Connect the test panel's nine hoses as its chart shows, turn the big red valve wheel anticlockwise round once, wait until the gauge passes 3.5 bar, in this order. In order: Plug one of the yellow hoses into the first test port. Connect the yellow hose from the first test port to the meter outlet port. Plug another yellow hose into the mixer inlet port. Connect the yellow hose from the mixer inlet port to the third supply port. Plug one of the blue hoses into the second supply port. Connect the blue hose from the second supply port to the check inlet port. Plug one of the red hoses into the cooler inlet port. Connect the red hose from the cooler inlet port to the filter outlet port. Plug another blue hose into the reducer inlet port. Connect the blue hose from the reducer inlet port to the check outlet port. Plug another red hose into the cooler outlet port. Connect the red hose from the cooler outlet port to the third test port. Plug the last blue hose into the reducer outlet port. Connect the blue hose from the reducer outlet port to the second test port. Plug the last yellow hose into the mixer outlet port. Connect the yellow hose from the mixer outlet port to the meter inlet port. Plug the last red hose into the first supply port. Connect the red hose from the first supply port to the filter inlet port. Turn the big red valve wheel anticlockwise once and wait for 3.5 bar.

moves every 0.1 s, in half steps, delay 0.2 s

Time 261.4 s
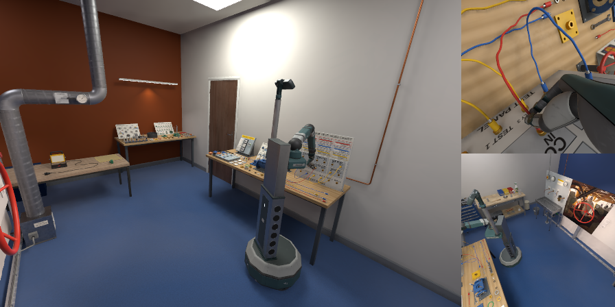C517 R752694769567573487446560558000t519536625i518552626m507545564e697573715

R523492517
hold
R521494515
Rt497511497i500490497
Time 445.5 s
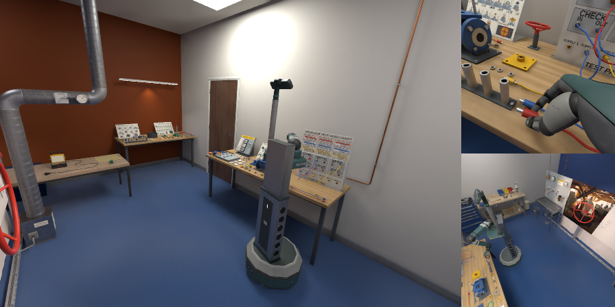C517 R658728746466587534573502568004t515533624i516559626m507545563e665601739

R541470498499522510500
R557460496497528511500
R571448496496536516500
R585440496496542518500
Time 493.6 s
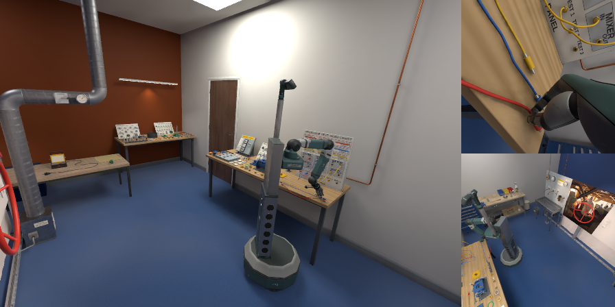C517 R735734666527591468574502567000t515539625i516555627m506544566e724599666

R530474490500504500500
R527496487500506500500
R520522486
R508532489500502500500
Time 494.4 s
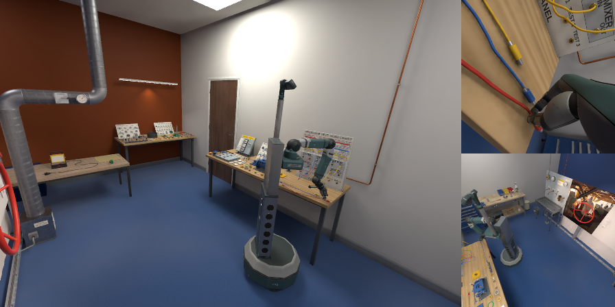C517 R742734663525591467577502564000t515539625i516555627m506544566e724597662

hold
hold
hold
R503492500
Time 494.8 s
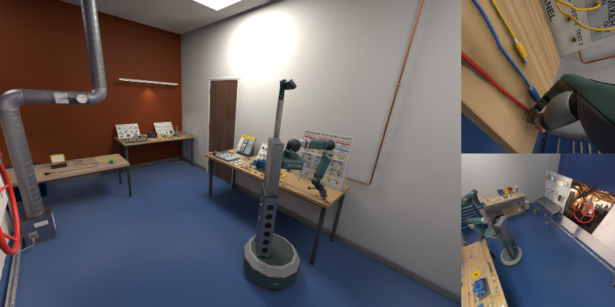C517 R742736663525591467577502564000t515539625i516555627m506544566e725599662

R506486503
R509480508500498500500
R513474510
R519472515500498500500
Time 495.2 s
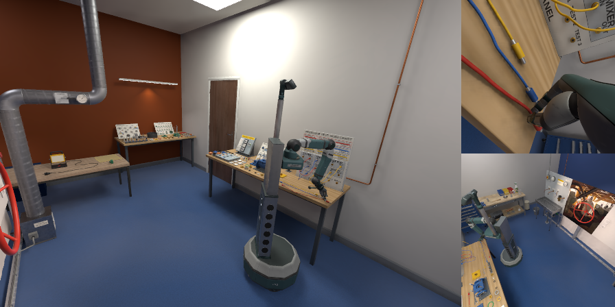C517 R742735663525591467577502564000t515539625i516555627m506544566e724598662

R523476519500496500500
R527484524500494500500
R530490526
R527494524500496500500
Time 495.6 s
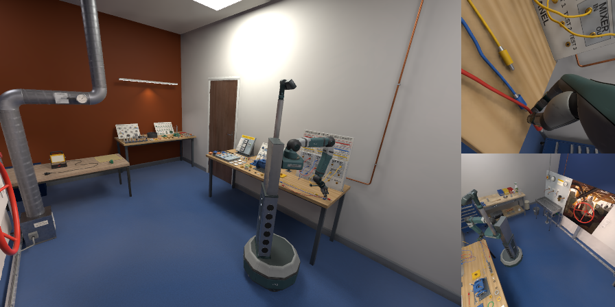C517 R747729667526591467575502566000t515539625i516555627m506544566e723591665

R523496519500496500500
R516498515
R512498511500498500500
hold
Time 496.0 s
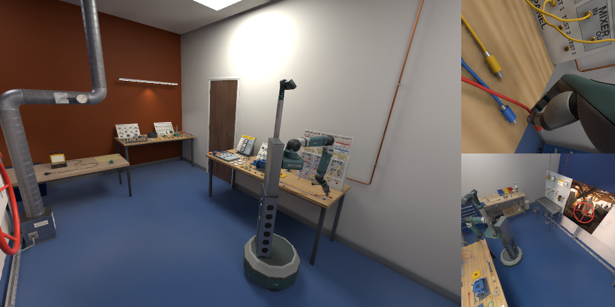C517 R752728672527591468573502568000t515539625i516555627m506544566e723590667

R501500501
hold
hold
hold
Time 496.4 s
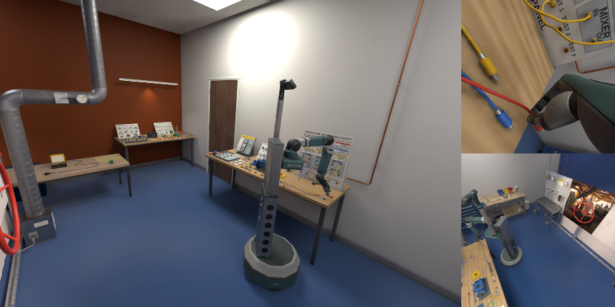C517 R753728673527591468573502569000t515539625i516555627m506544566e723589667

R494500494
R487500487500502500500
R480500483501504499500
R474502478500504500500
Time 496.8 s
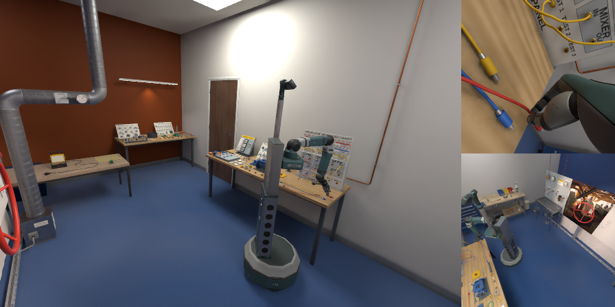C517 R753728672527591468573502569000t515539625i516555627m506544566e723590667

R471502472500504500500
R468506469500506500500
R470516471500506500500
R476524476500506500500
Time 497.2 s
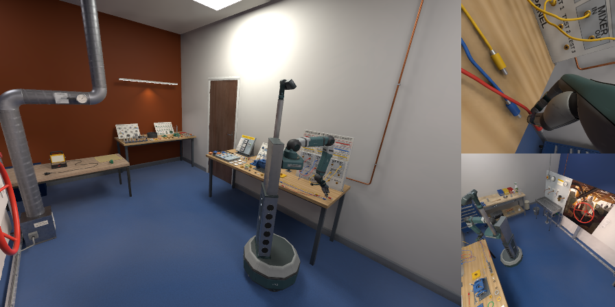C517 R748728668527591468575502566000t515539625i516555627m506544566e723590665

R486528483
R490528490
R494522494
R497516497
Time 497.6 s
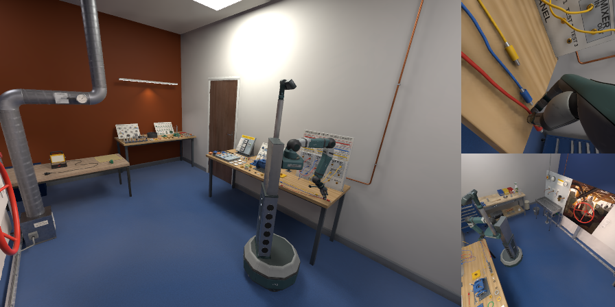C517 R743733663526591467577502564000t515539625i516555627m506544566e724596662

hold
hold
hold
hold
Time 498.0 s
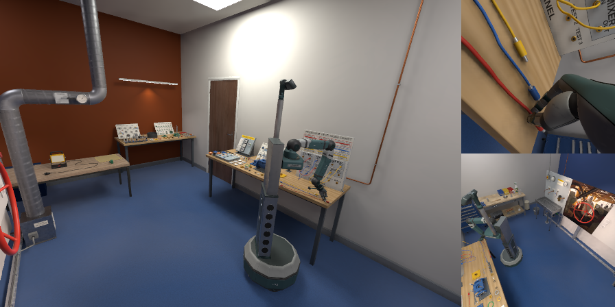C517 R742736662526591466577502563000t515539625i516555627m506544566e725600661

Rt501507498i502490497m500500501
Rt500499499i500498499m500500504
Rt500491500i499508499m500500506
Rt500488500i499512499m500500506
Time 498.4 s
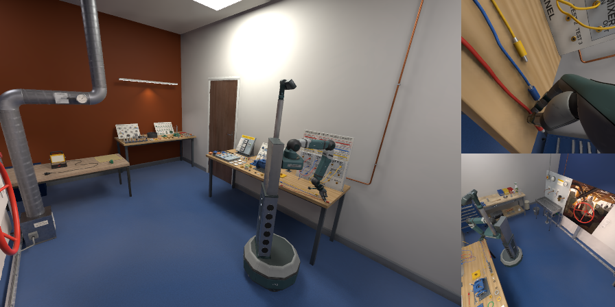C517 R742736662526591466577502563000t515539625i516555627m506544566e725600661

Rt500488500i499513499m500500505
Rt500494500i500507500m500500502
Ri500502500m500500501
hold
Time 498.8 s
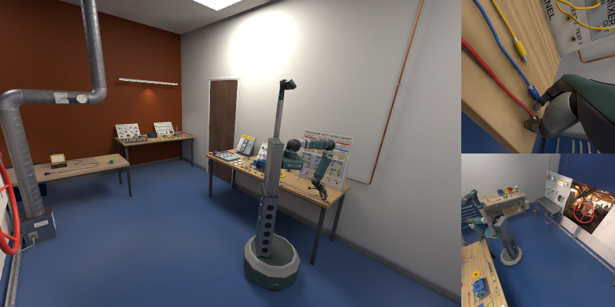C517 R742736662526591466577502563013t515527625i515566625m506544574e725600661

hold
hold
R500496500
R500490500
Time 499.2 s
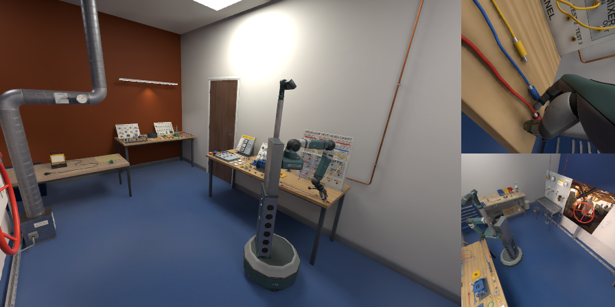C517 R742736662526591466577502563014t515527625i516567625m506544574e725600661

R499482499
R500472497
R494466503503502500500
R483464512507504501500
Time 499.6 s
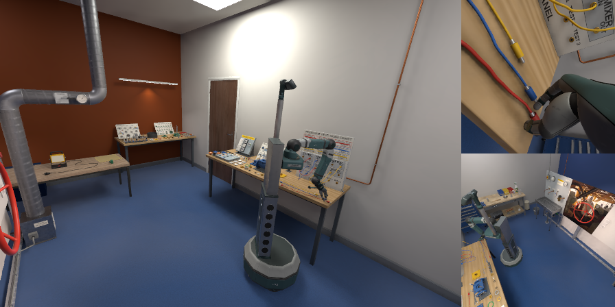C517 R742732662526591466577502563014t515527625i516567625m506544574e724596661

R467470526513506501500
R443478542520508502500
R425484555527510504500
R415486562531512505500
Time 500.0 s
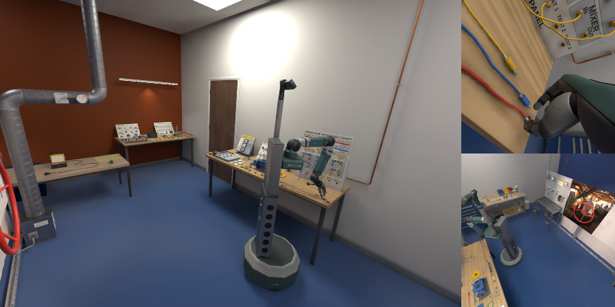C517 R736726666524593472580498560014t515527625i516567625m506544574e724591664

R412488565533510507500
R411488567533506509500
R409488568534504511500
R409486571534502514500
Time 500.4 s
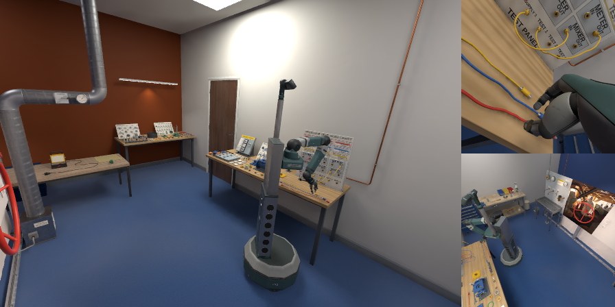C517 R715723682517598496585488552014t515527625i516567625m506544574e718594681

R429488579530500515500
R466490593527498515500
R498492606523498514500
R515492611519496512500
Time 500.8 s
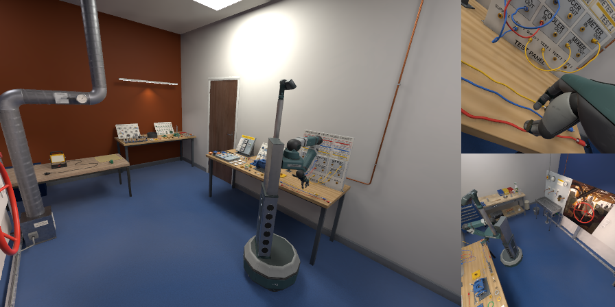C517 R701720700506598518586485548014t515527625i516567625m506544574e708595699

R502492607516496512500
R466490598519494515500
R436490586520494517500
R418490576520494519500
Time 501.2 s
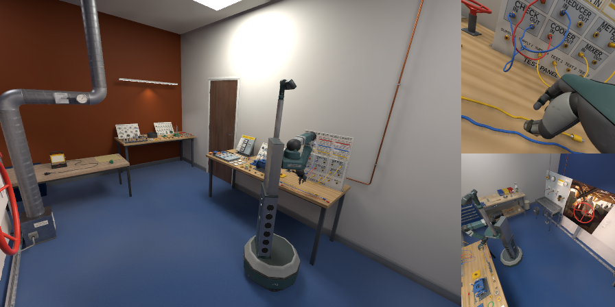C517 R699718723496595531586488549014t515527625i516567625m506544574e697589710

R409490568519494521500
R406490562517494522500
R403498554516494524500
R404514538513494524500
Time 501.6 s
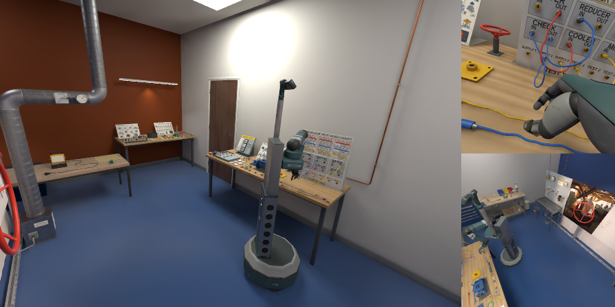C517 R682716737482589542586493551014t515527625i516567625m506544574e684589719

R418524501510496518500
R441528452
R462528427
R473528433501500501500
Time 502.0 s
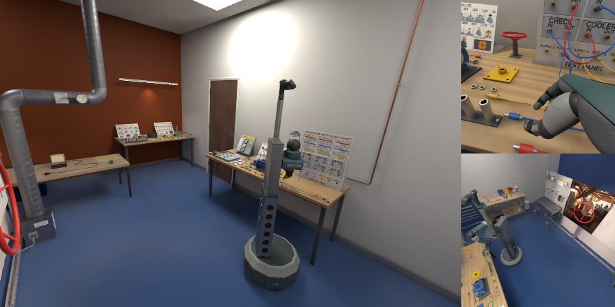C517 R663719741468581549584501554014t515527625i516567625m506544574e669594727

R479524449
R487518465
R494512480
hold
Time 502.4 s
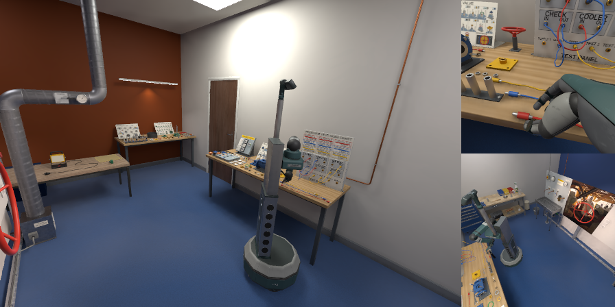C517 R658725728467581549584502554014t515527625i516567625m506544574e668607728

R499500499
hold
hold
R500500506496496496500
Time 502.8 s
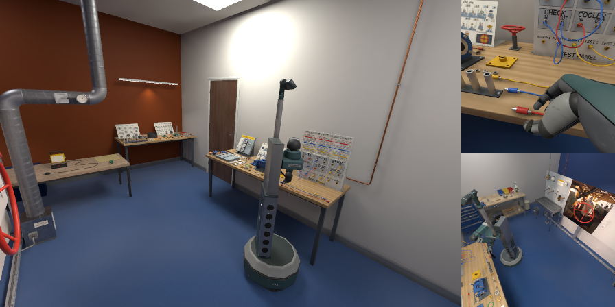C517 R658726726467581549584502554014t515527625i516567625m506544574e668610728

R502500513491490494500
R502498518487486490500
R502498524486484489500
R505508530487484490500
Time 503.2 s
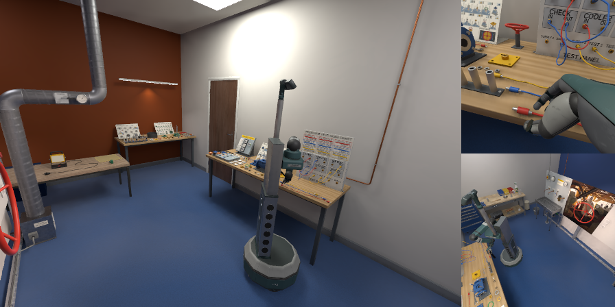C517 R658726728468585542581501559014t515527625i516567625m506544574e667606728

R505518532489486492500
R505528532493492496500
R505534527
R503534517500498500500
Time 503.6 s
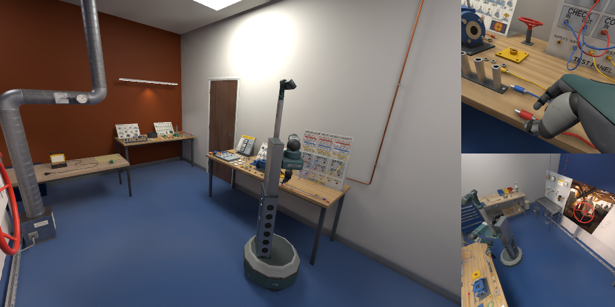C517 R659729734469589533575501566014t515527625i516567625m506544574e666602729

R500528508
R500522503
R501514501
R501506499
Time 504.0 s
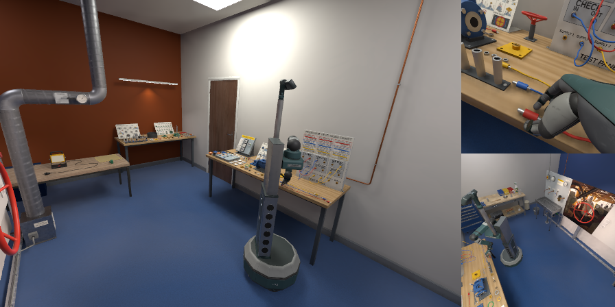C517 R659736738469589532574502567014t515527625i516567625m506544574e665606729

R501502499
hold
Ri499501500
Rt500506500i499496500
hold
R501502499t500506500i500496500
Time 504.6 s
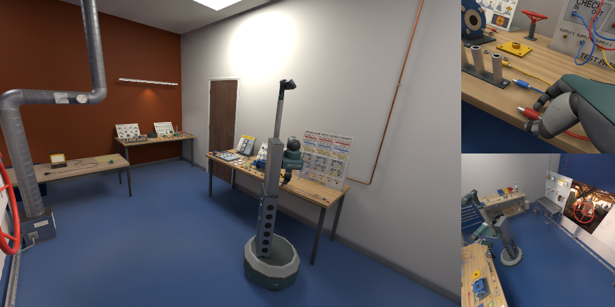C517 R659737738469589532574501567013t515527625i516566625m506544574e665608729

R501502499t500505500i501495500
Rt500505500i501495500
Rt500500499i500495500
Rt500503499i500498499
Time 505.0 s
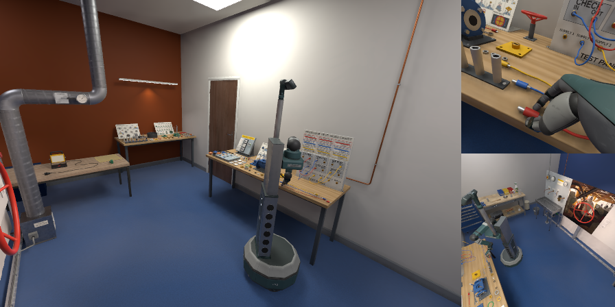C517 R660737738469589532574501567006t515533625i516563626m506544574e665608729

Rt501510497i501491497m500500499
R499500499t501517494i502485494m500500497
R499496499t502521493i503481493
R500492500t501517494i502484494m500500497
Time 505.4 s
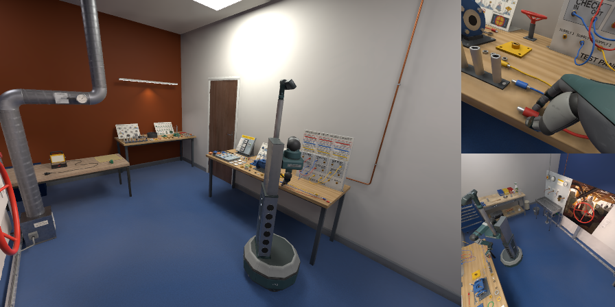C517 R660737738469590532574501567004t516534624i516561625m506544574e666608729

R500480500500500500500t501510497i502490497m500500497
R500470500t500508498i501492498m500500497
R500464500m500500497
R500464500i501491497m500500497
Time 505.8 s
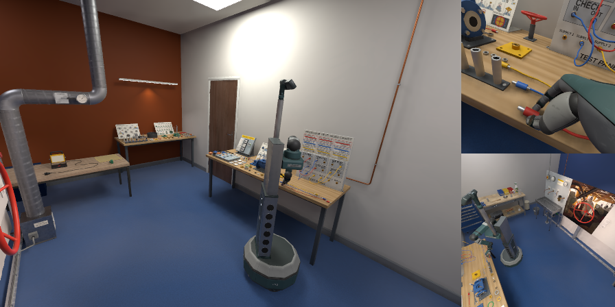C517 R659734738469590532574502567002t515535624i516561625m507544570e665604729

R500478500m500500497
hold
Rm500500497
hold
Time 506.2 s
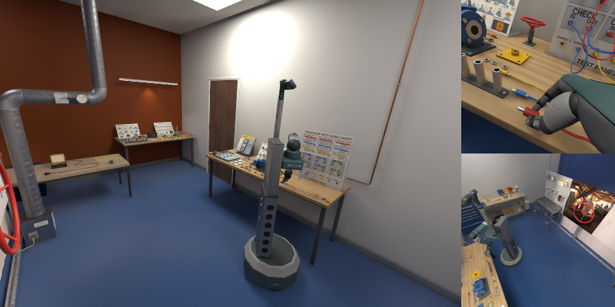C517 R660728738469590532574502567003t515535625i516560625m507544566e666599729

hold
Rt501509497m500501499
R501498499
R511490500500506503500
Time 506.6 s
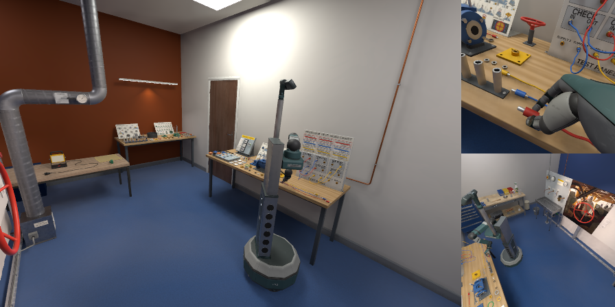C517 R659728738469590532574502567003t515535625i516560625m507544564e665599729

R524480504499514507500
R540472508497520509500
R554462510497524511500
R571450513497532514500
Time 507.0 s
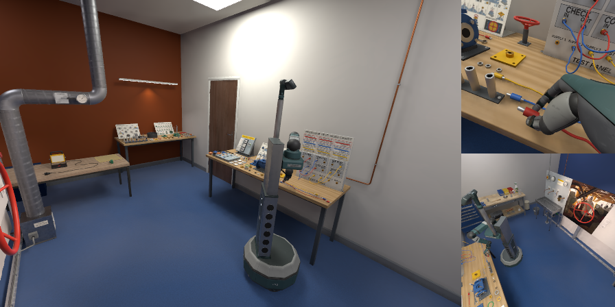C517 R663725738468589534579505562003t515535624i516560625m507545563e668596728

R584442511497538517500
R589436503499542518500t501510497i501491497
R590430496500544520500t501512496i502489496
R590428490499544521500t501514496i502487496
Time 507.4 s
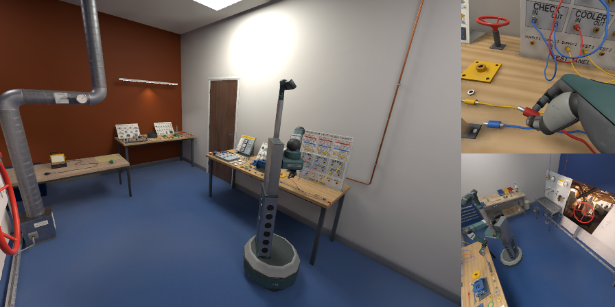C517 R679714741468586541591515540003t515535624i516560625m507545563e677582722

R590428487499544521500t502516495i503485495
R590428490500542520500t502518494i503483494
R590430496500540517500t502519493i503481493
R592430500500540517500
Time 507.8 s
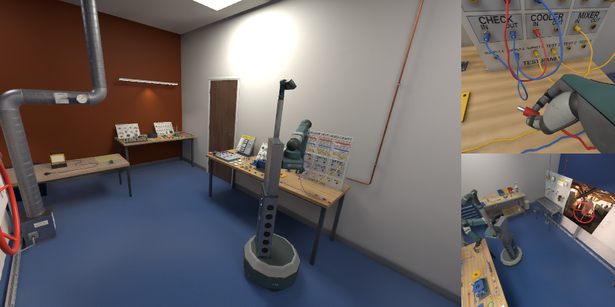C517 R698698740470581551595530507002t515535624i516561625m507545563e684563709

R591430501500538517500
R591430501500538517500
R592432500502538516500
R593434501502538516500
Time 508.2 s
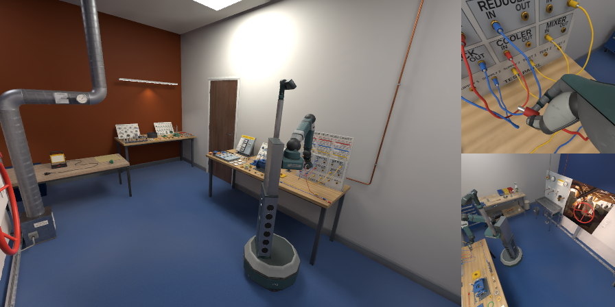C517 R717682741476577560588543480002t515536624i516560625m507545563e686548696

R596442501502538516500
R600470502500540517500
R602504501502540518500
R593544501502536516500
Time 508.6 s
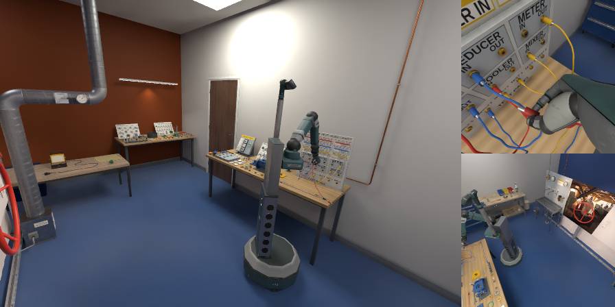C517 R738669743485573567573554457002t515536624i516560625m507545563e686542688

R579572501500528511500
R552588503502518507500
R530588504501508501500
R527568515
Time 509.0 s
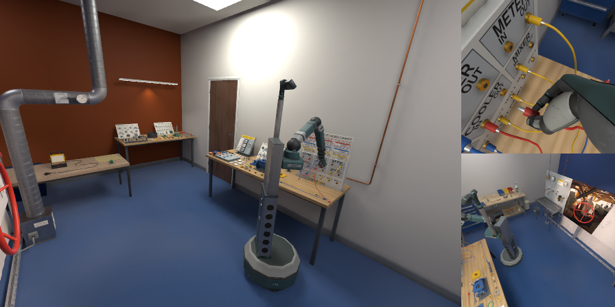C517 R757680744494572570553561442002t515536624i516560625m507545563e697554690

R530544524
R526524522
R519512515t502515495i503484494
R509504506t502513495i502486495
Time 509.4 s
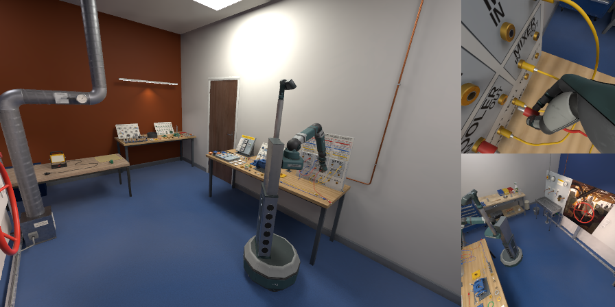C517 R763693748495571570552562441002t515536624i516560625m507545563e704568694

Rt501508498i501491498m500500499
hold
hold
R500500500
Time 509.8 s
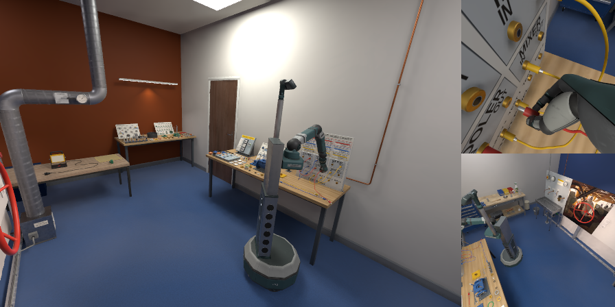C517 R765694749495571570552562441003t515535624i515561626m507545563e705571695

hold
hold
hold
hold
R501500501
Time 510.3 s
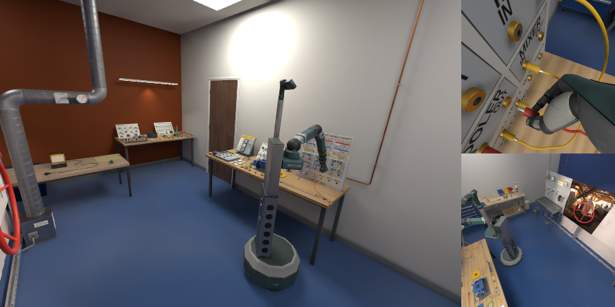C517 R765694749495571570552562441003t515535625i515561626m507545562e705571695

R506500503
R509500506
R510500507
R509500506500498500500
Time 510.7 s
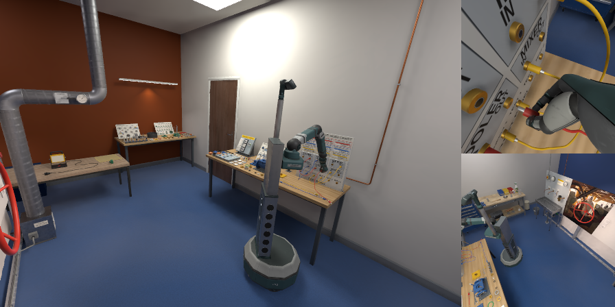C517 R766694750495571570552562441003t515535625i515561626m507545562e705572695

R509500506
R509500506
R507500507
R507500507
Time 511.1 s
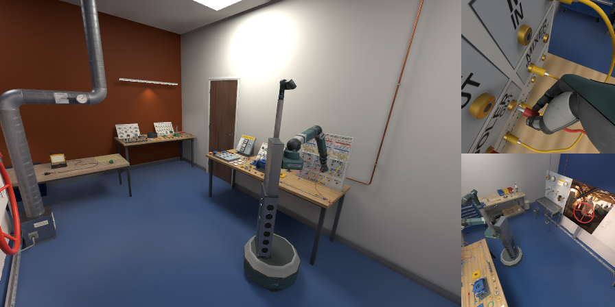C517 R767694751495571570553561441003t515535625i515561626m507545562e705573695

R506500506
R504500504
hold
R501500501
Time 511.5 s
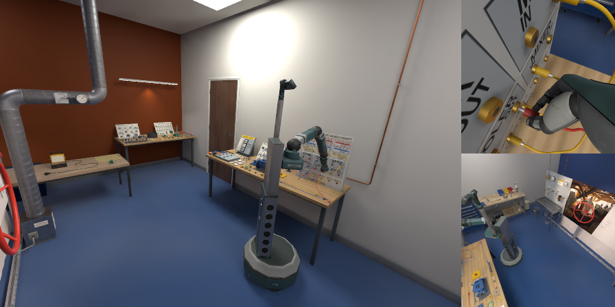C517 R769694753495571570553561441003t515535625i515561626m507545562e706575696

hold
hold
Rt503510497i502489496
R501498501t503516494i503483493m500500501
R503498503t504522491i504477490
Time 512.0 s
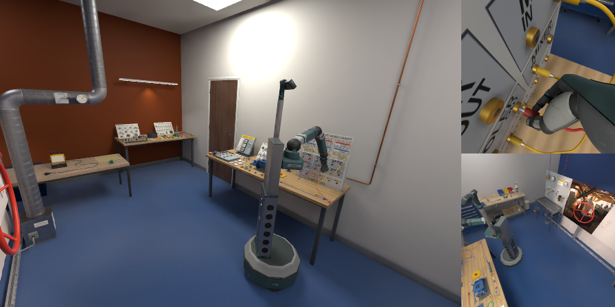C517 R769694753495571570553561441003t515535625i515561626m507545562e706575696

R503498506t504526489i505475488
R504498507t504528488i505472487
R507498507t505529487i506471486
R507498507
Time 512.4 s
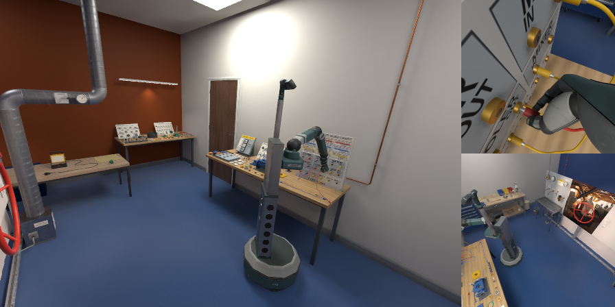C517 R769694753494571570553561441002t515536624i516560625m507545563e706576696

R507496510
R507496510
R504498507
hold
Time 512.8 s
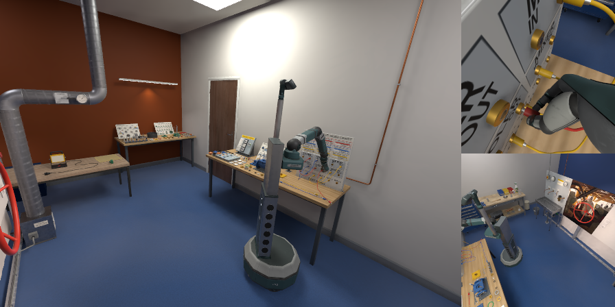C517 R770694754494571570553562441001t515536624i516560625m507545563e706576696

hold
R503498503t502515495i502485495
R500500500t500499500i500499500
R499500499t500498500i500502500
R496500496t500496500i500503500
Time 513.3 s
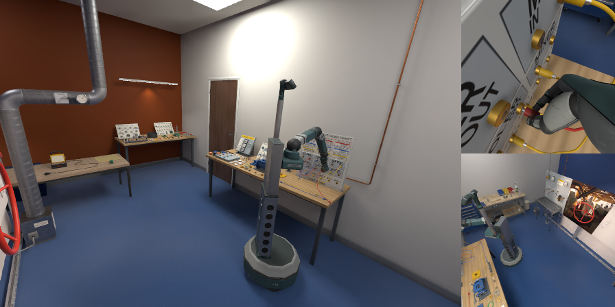C517 R770694754494571570553562441002t515536624i515560625m507545563e706576696

R490502490
R486504486
R484504485t500498500i500499500m500500502
R487504487i500499500m500501504
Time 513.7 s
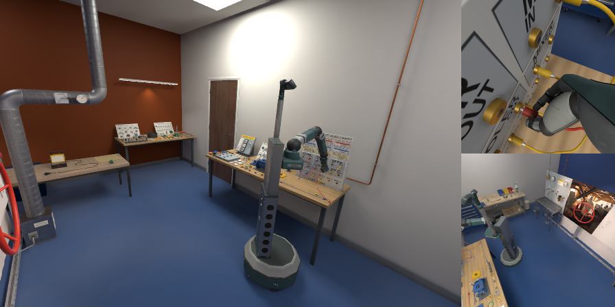C517 R769694753495571570553561442007t514532624i515564626m507545563e705575696

R491502492500498500500m500500505
Rt501499500i500500499m500497506
R500500500500500500500m499498506
R500500500i500501500
